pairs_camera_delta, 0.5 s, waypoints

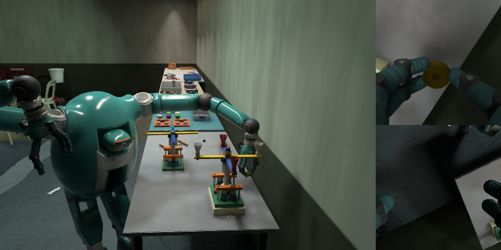R -419 107 909, 13 89 44, 30 -46 84, 98, tips 0 -58 146, 12 56 147, -12 57 146. L 292 230 1405, -1 95 30, 89 -13 44, 20, tips 0 19 145, 12 -17 147, -12 -20 147. Base. Camera 1506, 1 -96 -29

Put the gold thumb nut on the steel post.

R: position x=+0 y=+0 z=+0 grip=+1 thumb thumb_x=+0 thumb_y=+0 thumb_z=+0 index index_x=+0 index_y=+0 index_z=+0 middle middle_x=+0 middle_y=+0 middle_z=+0 | L: position x=+1 y=-54 z=-17 rotation rx=+0.1 ry=-0.1 rz=+0.1 grip=-15 thumb thumb_x=+0 thumb_y=-15 thumb_z=-6 index index_x=+0 index_y=+12 index_z=-4 middle middle_x=+0 middle_y=+13 middle_z=-4 | base forward=+0 left=+0 turn_left=+0.0
